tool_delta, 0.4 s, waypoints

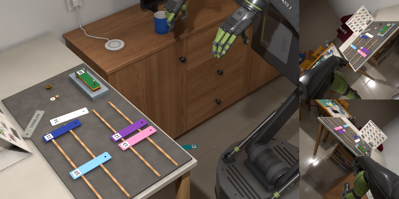R 67 927 1558, 1 100 2, -70 2 -71, 31, tips 15 15 107, 16 78 107, 6 43 74, -10 40 66, -21 39 60. L 216 754 1115, 0 100 0, 90 0 43, 96, tips 15 12 123, 21 -106 124, 4 -106 125, -13 -107 122, -28 -104 102. Base. Camera 1945, -4 65 76, 100 6 0

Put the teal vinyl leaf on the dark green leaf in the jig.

R534619513499500474501t501499499i500500500m500500500r500500499l500500500 L500499500 B500500500
